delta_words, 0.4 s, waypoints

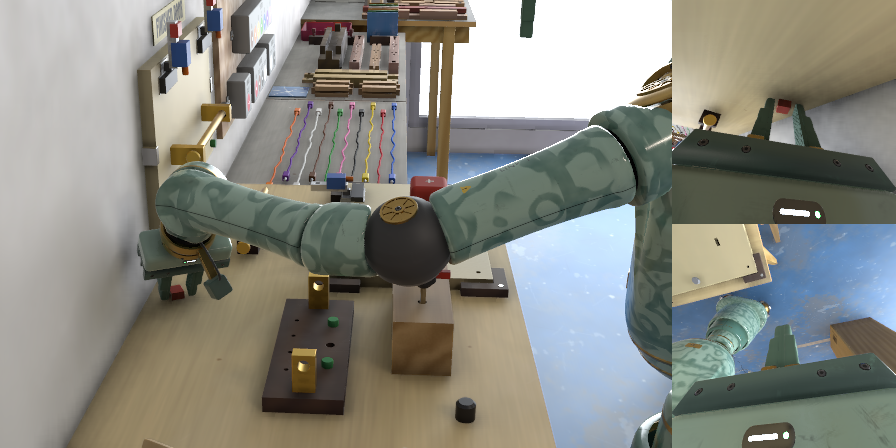R 327 313 1634, 0 100 -1, 6 1 100, 0. L -214 573 1164, -22 82 53, -92 0 -38, 27. Base. Camera 593, 0 38 92, 100 0 0

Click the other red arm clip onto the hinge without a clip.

R right 0 L down 1 tipaway 0 close 13 B500500500
